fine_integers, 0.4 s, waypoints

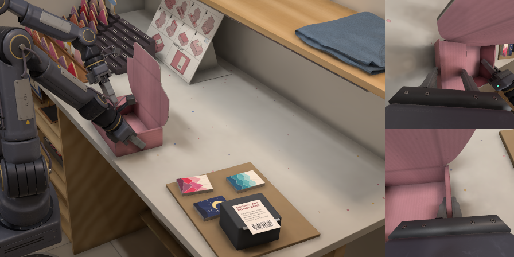R 450 -107 28, 65 -5 -76, -8 -100 0, 9. L 465 119 69, 16 -55 -82, -18 -83 52, 58. Base. Camera -262 -1525 1043, 46 72 -52, 85 -53 2
45046,-10700,2821,29223,-1126,10807,892,46459,11911,6938,25498,-1751,2765,5785,0,0,0

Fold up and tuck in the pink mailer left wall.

45038,-10713,2528,29292,-1085,10625,30,47393,10726,5688,28573,-1642,6595,5779,-1,-3,-4
